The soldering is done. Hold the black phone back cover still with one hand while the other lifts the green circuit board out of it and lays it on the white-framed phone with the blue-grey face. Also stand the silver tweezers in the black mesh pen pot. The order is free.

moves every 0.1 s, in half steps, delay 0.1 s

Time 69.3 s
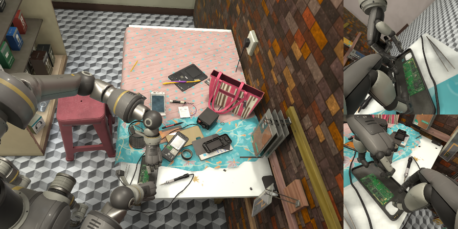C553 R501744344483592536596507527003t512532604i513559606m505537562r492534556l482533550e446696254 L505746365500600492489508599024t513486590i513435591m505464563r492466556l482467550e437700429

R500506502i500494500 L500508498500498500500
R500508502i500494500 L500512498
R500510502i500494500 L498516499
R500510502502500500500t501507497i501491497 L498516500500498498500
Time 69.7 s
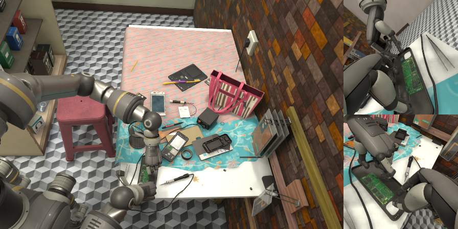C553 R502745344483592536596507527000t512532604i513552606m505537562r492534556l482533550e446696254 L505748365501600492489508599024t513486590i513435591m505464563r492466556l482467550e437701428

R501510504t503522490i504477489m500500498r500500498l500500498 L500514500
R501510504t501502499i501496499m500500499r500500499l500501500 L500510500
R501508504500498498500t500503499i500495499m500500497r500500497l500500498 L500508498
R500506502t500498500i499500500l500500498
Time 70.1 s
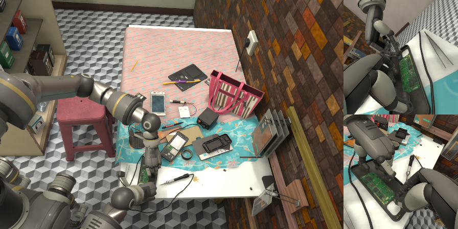C553 R502747345484592537596506527000t513536603i515545604m505537561r492534554l482533549e445698255 L505751365502600492488508599024t513486590i513435591m505464563r492466556l482467550e436702428

R500504500t500499500m500500497l500500498
Rm500500498r500501498l500501498
Rt501506499i501494498
Rt502517493i503483492m500500499
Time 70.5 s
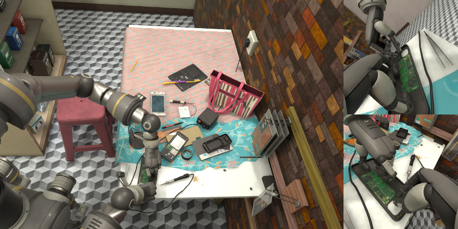C553 R502748345484592536596506528000t513534603i514545604m505537558r492534551l482534546e445698255 L505751365501600492488508599024t513486590i513435591m505464563r492466556l482467550e436702428

Rt504527485i506474484m500500498r500501498l500500499
R500502500t503519490i504482490m500500497l500501498
R500506500t501494502i499506502m500500505r500500502l500499502 L500504500
R500510500t503492502 L500508500
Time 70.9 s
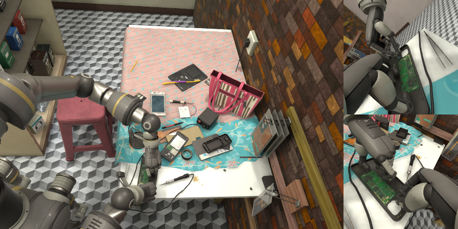C553 R502748345484592536596506528000t509537602i514542603m505537556r492535550l482534545e445698255 L505751365502600492488508599024t513486590i513435591m505464563r492466556l482467550e436702428

R500510500 L500510500
R500508500r500500502l500500501 L500508500
Rm500500501l500500501
Rt500500501r500500502l500500501
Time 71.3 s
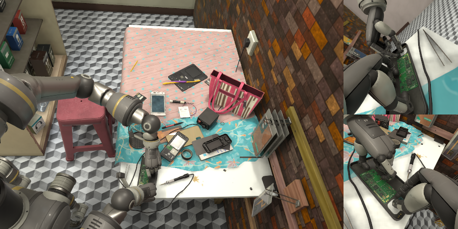C553 R502749345484592536596505528000t512530604i514547605m505537562r492535553l482533548e445698256 L505752365502600492488508599024t513486590i513435591m505464563r492466556l482467550e436702427

Ri499501501l501500501
Rt500501500l501500501
Rr500499501 Lt501500501
Rt500501500i499501500l500500501
hold
Lt501500501
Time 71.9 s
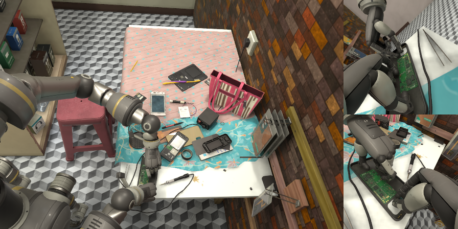C553 R502749345484592536596505528000t512531604i514546605m505537562r492534555l482533550e445698256 L505752365502600492488508599024t513486590i513435591m505464563r492466556l482467550e436702427

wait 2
Ri499502501 L499502494
L500500490
L499502488
L500500490
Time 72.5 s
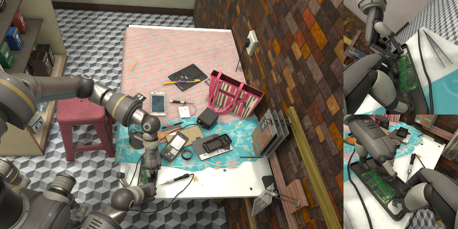C553 R502749345484592536596505528000t512531605i514546606m505537562r492534555l482533550e445698256 L505752364502600492488508599024t514486591i513435591m505464563r492466556l482467550e436703427

Ri499503500 L501496494t500499500
L501492496
L500486498
Ri499504501 L501484498
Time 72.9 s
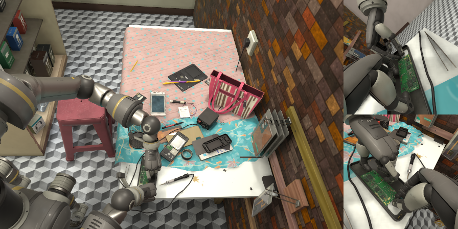C553 R502749345484592536596505528000t512531605i514545605m505537562r492534555l482533550e445699256 L505751363501600492488508599025t514487591i513435591m505464563r492466556l482467550e437703427

Ri499505501 L508490498500514500500
L514496497500530500500
L515500494500536500500t500498499
L515500494500538500500
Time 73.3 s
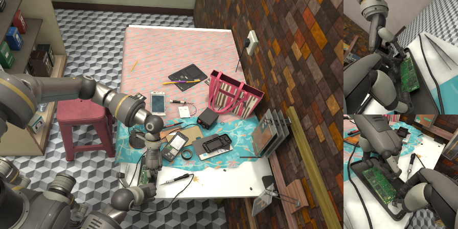C553 R502749345484592536596505528000t512531605i514547605m505537562r492534555l482533550e445698256 L506749363501600492498508600025t514487591i513435591m505464563r492466556l482467550e440702425

L515500493500538500500t499498499
L515500493500538500500
L515500493500536500500
Ri498505502 L513500493500534500500
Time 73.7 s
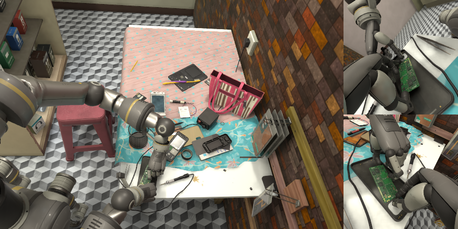C553 R502749345484592536596505528000t512531605i514546605m505537562r492534555l482533550e445698256 L509749361499600492526508596024t513486590i513435591m505464563r492466556l482467550e448702418

L509502496500522500500
L504504499
R499506502 L504504507
Ri498506502 L507502513500498500500
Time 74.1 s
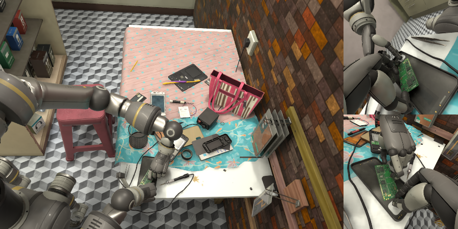C553 R502749345484592536596505528000t512531605i514546605m505537562r492534555l482533550e445698256 L511749361498600492541508591024t513486590i513435591m505464563r492466556l482467550e453701413

L507498515502488500500
L503494514502476501500t500501500
L501494512502466501500
Ri499506500 L500494510500460500500
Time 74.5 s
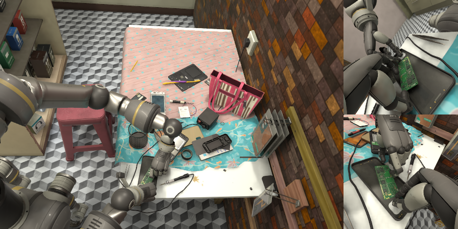C553 R502749345484592537596505528000t512531605i513547606m505537562r492534555l482533550e445698256 L512749363498600493533507594023t513485590i513435591m505464563r492466556l482467550e452701415

Ri499506500 L499496504500460500500
Ri499506499 L498498500502460500500
L498502499502460501500
Ri499506498 L495502497502460501500e473496527
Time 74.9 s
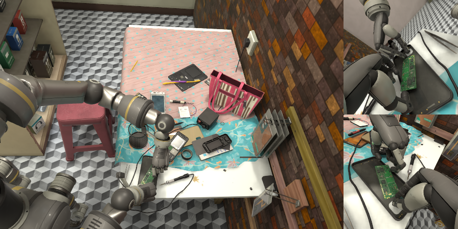C553 R502749345484592537596505528000t512531605i513547606m505537562r492534555l482533550e445698256 L512748364500600494505506600024t513486590i513435591m505464563r492466556l482467550e445702421

L495502497502460500500
Ri499503500 L495500497500460500500
L498502499500460502500
Ri499502501 L498502499502460501500
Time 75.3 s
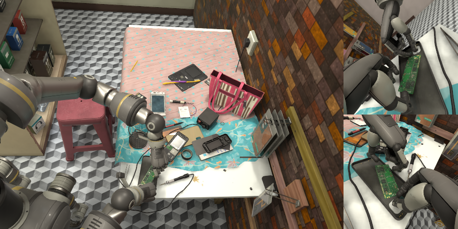C553 R502750345484592536596505528000t512531605i513550604m505537562r492534555l482533550e445699256 L511748364501600495475505597024t513486590i513435591m505464563r492466556l482467550e439701426

Ri499501502 L497502497502460500500
Ri499501502 L495500495502460500500
Ri499501502 L491502488502462501500
Ri499501501 L490504482500460502500
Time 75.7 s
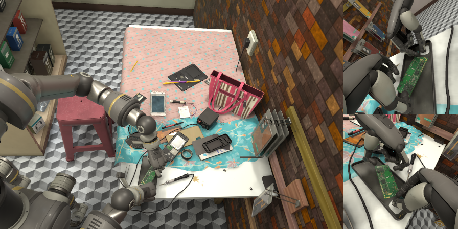C553 R502749345484592536596505528000t512531605i513549605m505537562r492534555l482533550e445698256 L510748363502600497448504585024t513486590i513435591m505464563r492466556l482467550e435701429

L489506480500460500500
L490504482502460500500
Ri499501501 L492502481502464501500
L492504483502470501500
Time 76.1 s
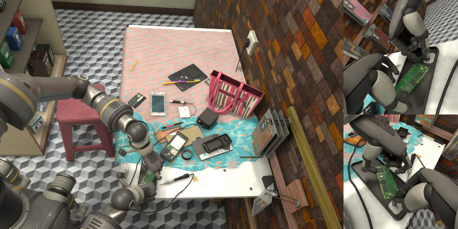C553 R502749345484592536596505528000t512531605i513548606m505537562r492534555l482533550e445698256 L508749359502600498426503567024t513486590i513435591m505464563r492466556l482467550e431706427

L496504491500482500500
hold
Ri499502500
hold
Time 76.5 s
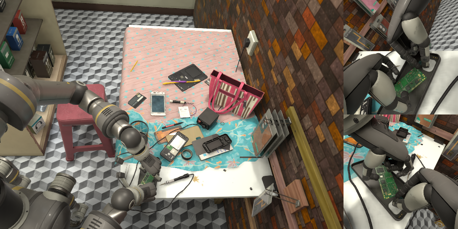C553 R502749345484592536596505528000t512531605i513547606m505537562r492534555l482533550e445698256 L507749357502600499417502555024t513486590i513435591m505464563r492466556l482467550e429709424

Ri499502499
hold
hold
hold
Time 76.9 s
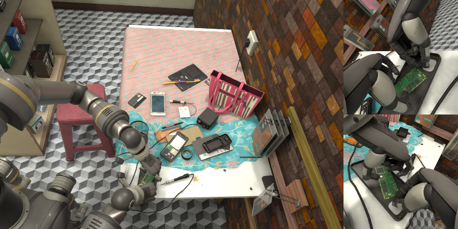C553 R502749345484592536596505528000t512531605i513547605m505537562r492534555l482533550e445698256 L507749357502600499417502556024t513486590i513435591m505464563r492466556l482467550e430709424

hold
L500500500
Ri499501501
hold
L500504500500498500500
L500508500500496500500
L500512500
L500512502500496500500
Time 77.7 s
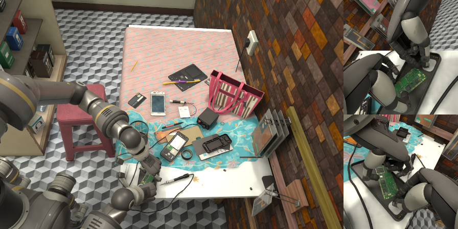C553 R502749345484592536596505528000t512531605i513547605m505537562r492534555l482533550e445698256 L507750357502600499416502555024t513486590i513435591m505464563r492466556l482467550e429710424

L500512502
L500508500
hold
hold
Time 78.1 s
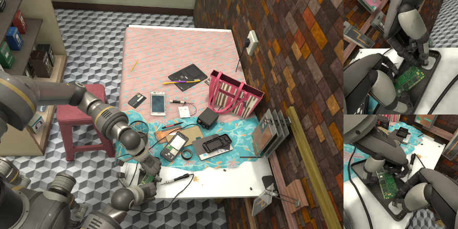C553 R502749345484592536596505528000t512531605i513547605m505537562r492534555l482533550e445698256 L507752357502600499415503553024t513486590i513436591m505464563r492466556l482467550e428711424

hold
Li500500501
L500502500t501497500i501504500
Lt501496500i501505500
Li501505500
Lt500500501i500505500
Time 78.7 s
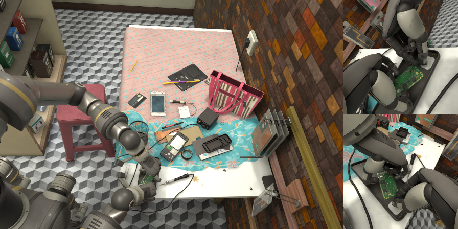C553 R502749345484592536596505528000t512531605i513547605m505537562r492534555l482533550e445698256 L507752357502600499415502553020t514484590i514439591m505464563r492466556l482467550e428711423

Li500501500m500500499
Lt500497499i500503498m500500497r500500498l500500498
Ll501500498
Lt500495499i501505499m500500497r500500497l501500498
Lt500496499i501506499m501500497l501500498
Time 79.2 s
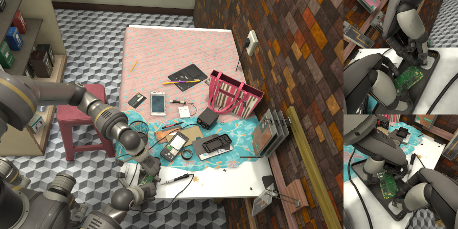C553 R502749345484592536596505528000t512531605i513547605m505537562r492534555l482533550e445698256 L507752357502600499415502553019t514483590i514440591m505464560r492466554l482467549e428711423

Lr500500498l500500498
Lm500500497r500500498l500500498
L502502501
L503500505m500500498r500500498l500499498
L506496509
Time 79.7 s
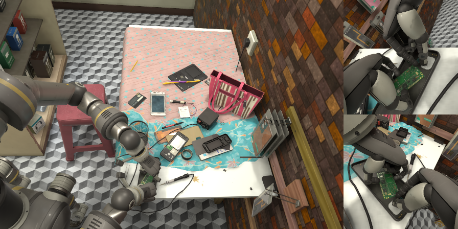C553 R502749345484592536596505528000t512531605i513547605m505537562r492534555l482533550e445698256 L507752357502600499415502553019t514483591i514440592m505464556r492467551l482467546e428711424

L507490513
L509482512m500499499r500499499l500499499
L507478513
L507476513
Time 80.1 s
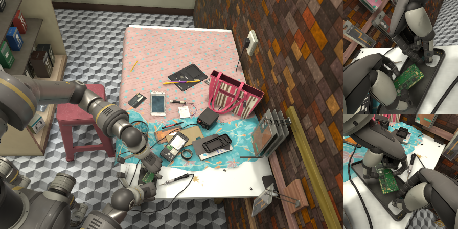C553 R502749345484592536596505528000t512531605i513547605m505537562r492534555l482533550e445698256 L508750360502600499415502553019t514483591i514440592m506463555r492466549l482466544e429709425

L507476513
L506482509r500499499
hold
hold
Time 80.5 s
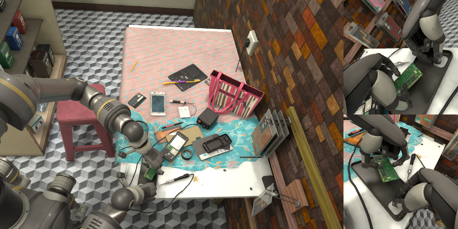C553 R502749345484592536596505528000t512531605i513547605m505537562r492534555l482533550e445698256 L509745362502600499415502553019t514483591i514440592m505463554r492465549l482465544e430707427

hold
Rt500498500i499505501 L503496505
Rt500496500i499507501 L509490510500498502500
Ri499508501 L515478519500494502500
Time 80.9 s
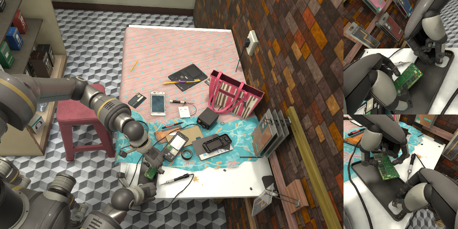C553 R502749345484592536596505528000t512530605i513547605m505537562r492534555l482533550e445698256 L510744363502600499415502553019t514483591i514440592m505463554r492465548l482465544e430706427

L519470528500492500500
R500504500i499508501 L522464544500490500500
R500502500 L528462559500488500500
R500498500i498508501 L532464575500484502500
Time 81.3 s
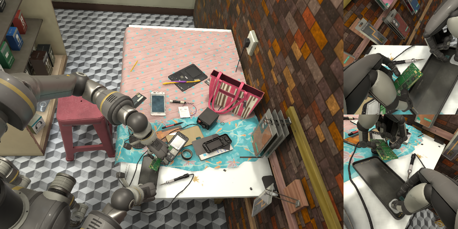C553 R502749345484592536596505528004t512527605i513551605m505537562r492534555l482533550e445698256 L514738370502600499412502548019t514483591i514440592m505463554r492465548l482465544e431703430

R500494500 L530468587500482502500
R498486499500502500500 L526476597500482502500
R492480500502506500500i500498500 L520484602500482500500
R488476501502510500500i501495499 L512494606500480500500
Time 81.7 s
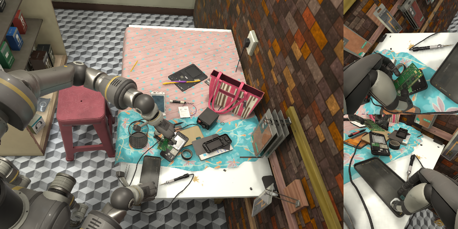C553 R501747345485592536596505527007t512527605i512557606m505537562r492534555l482533550e445698255 L520731389500600499407501536019t514483591i514440592m505463554r492465548l482465544e430695436

R482476500502512500500 L507502609502480501500
R478476501502516500500 L499508609502478501500
R471480500503520497500i500499500e480524492 L492512609500478500500
R466486502503522497500i500499500e474530496 L487518604500478500500e464480521
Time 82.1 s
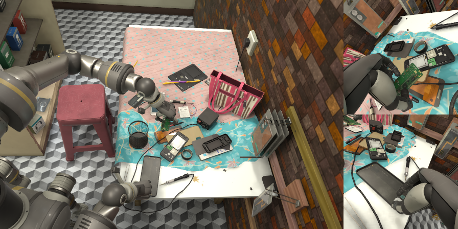C553 R497742346489591539598504517005t512527605i513552605m505537562r492534555l482533550e443699253 L520732412500600500402500521019t514483591i514440592m505463554r492465548l482465544e425687443

R464492502505522497500 L484524600500480502500e466490514
R464498502505522497500 L480532593500482502500
R462504503503520497500e480524501 L479536587502484501500
R462508505503518497500e510484491 L480538574502486500500
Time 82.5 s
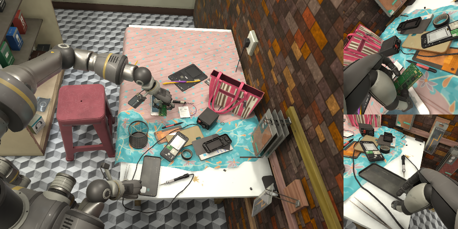C553 R490740346498590544600501501004t512527605i513552605m505537562r492534555l482533550e438706252 L516737433499600499400499507019t514483591i514440592m505463554r492465548l482465544e417684447

R464512506503516497500e556424485 L482536564500488500500
R472512504502514500500e575392495 L485534551500492500500
R481512498502510500500e566396509 L488528538500494502500
R487510497502508500500e544424514 L491518525
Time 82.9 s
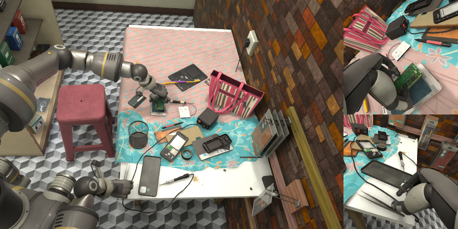C553 R483743347505589545599500490004t512527605i513552605m505537562r492534555l482533550e446694251 L513745446499600499400499499019t514483591i514440592m505463554r492465548l482465544e413685447

R491508496e528452514 L493512514500498500500
R496504499500502502500e514478509 L497508507
L499504502
hold
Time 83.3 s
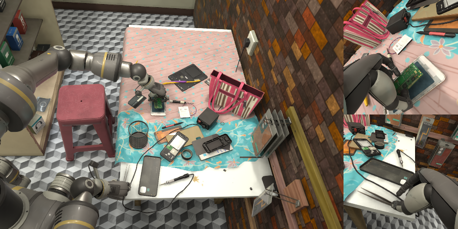C553 R482744346507589546599499487004t512527605i513552605m505537562r492534555l482533550e453682253 L511747449499600499400499498019t514483591i514440592m505463554r492465548l482465544e412686447

hold
R500504500498500500500 L500506500t499497499i501506497
R500510500e504494507 L500512500
R499518502498500500500e507488513 L500518500
R499522502498500500500e510484516 L502518500
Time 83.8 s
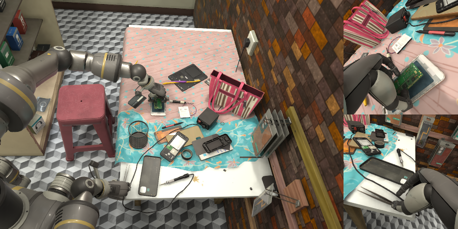C553 R482745346506589545599500487004t512527605i513552605m505537562r492534555l482533550e453682254 L511748449499600499400499498019t514483591i514440592m505463554r492465548l482465544e413687446

R498520500e512482518 L500514500
R500516500e512480516 L500510502
R502510500e509484512
R500506500e506488509
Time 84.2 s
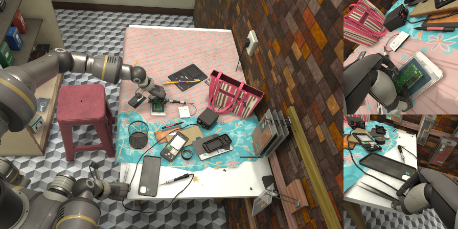C553 R482749346506589544599500487004t512527605i513552605m505537562r492534555l482533550e455678258 L512751449499600499400499498019t514483591i514440591m505463554r492465548l482465544e413689445

R500504500
hold
hold
Rt500504500i500497500 Lt499498499i500503499
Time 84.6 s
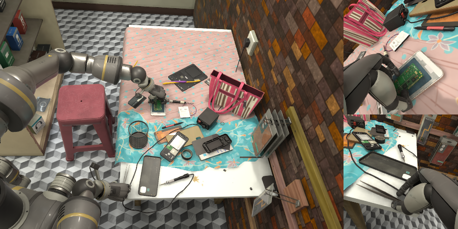C553 R482750346506589544599500487004t513527605i513552605m505537562r492534555l482533550e456677259 L512751449499600500400499498019t513483591i514440591m505463554r492465548l482465544e413689445

Rt500505500i500495500 Lt501500500i500501500
Rt500506500 Lt500501500i500499500
Rt500506500i501495500
Rt500506500i501495500 Lt500502500i500498500
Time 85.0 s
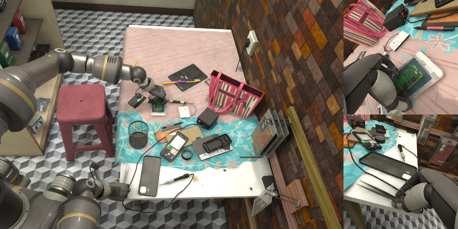C553 R482750347506589544599500487000t513531605i513547606m505537562r492534555l482533550e456677259 L512751449499600500400499498020t514483591i514440591m505463554r492465548l482465544e413689445

Rt499503499i500497500 Lt500502500i500498500
Rt500509497i501492497m500500499r500500499l500500499 Lt500504500i500496500
Rt501515493i503486493m500500497r500500497l500500498 Lt499504500
Rt501520491i503484491l501500498 Li499497500
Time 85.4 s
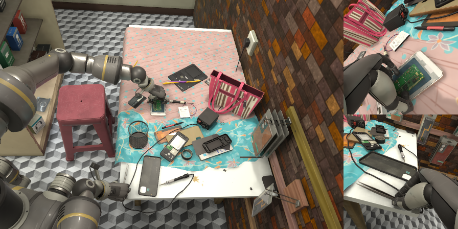C553 R482750347506589544599500487000t513532605i514544606m505537562r492534555l482533549e456677259 L512751449499600499400499498024t513487591i514437591m505463554r492465548l482465544e413689445

Rt501517493i502487493m500500497r500500497l501500498
Rt501509497i499492496m500500497l501500498
Rt501506498i497493497r500500498l500500498
Rt503505498i497492497m500500497r500500498l500500498 Lt501498500i500500501m500501508r500501507l500502506
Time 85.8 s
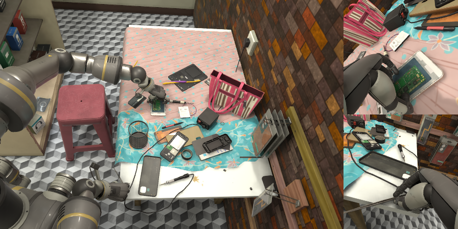C553 R482750347506589544599500487000t512536604i517546605m505537558r492534552l483533547e456677259 L512751449499600499400499498027t513488591i513435591m505463554r492465548l482465544e413689445

Rt503506498r500500498l500500498 Lt500495499i500503500
Rt504509497i502489496m500500498r500500498 Lt501491498i501507498m500500503r500500503l500501503
Rt503506498i501492497m500500498r500501498l500501499 Lt501489498i502510497m500500497r500500498l501499498
R500500500t503508497i501490496l500501499 L500498500t500502501i499497501m500500501r500500501l501500501
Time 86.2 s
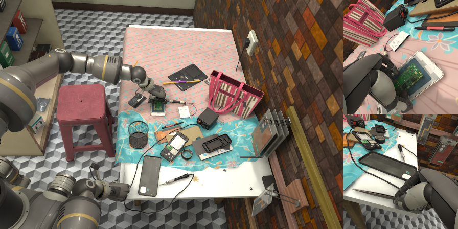C553 R482750346506590544599500487000t513535604i515546605m505537555r492533549l482533545e456677259 L512751449499600499400499498019t513483590i514439590m506463560r492466554l482467549e413689445

R500496500t503506498i501492497m500501498 L500490498t501504501
R500492500i501492497m500501499r499501499l500501499 L500478498t500505501i499495502l500500501
R500486500 L500464500t500502500i500498500l500500501
R500478500r499501500 L500454502
